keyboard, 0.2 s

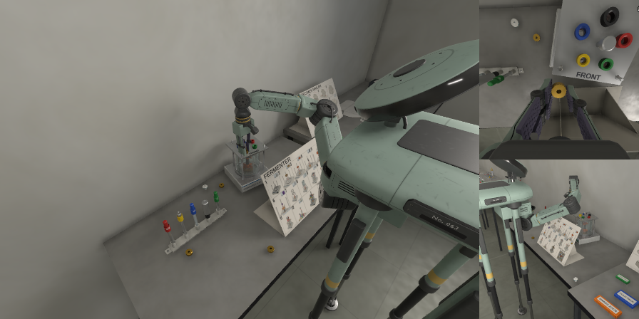R 0 597 844, 4 100 -1, 76 -2 65, 24. Base. Camera 862, -3 61 79, 100 4 0

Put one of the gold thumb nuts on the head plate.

> a14 r11 w29 q8 j1 x13
